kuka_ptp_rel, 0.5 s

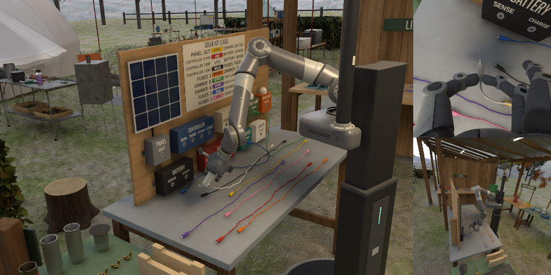R joints -33 62 41 112 79 -55 43, 347 522 91, 41 27 -87, 61 -80 4, 5, tips 0 -18 159, 30 94 176, 0 11 160, -30 98 175. Torso joints 897. Base. Camera -923 1364 851, 78 -53 -33, -57 -82 -4

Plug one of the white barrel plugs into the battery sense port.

PTP_REL {A1 -3.47, A2 7.53, A3 -2.48, A4 -18.67, A5 12.22, A6 -3.41, A7 1.66}
GRIP(0.0)
SET_torso({t1 1.3})
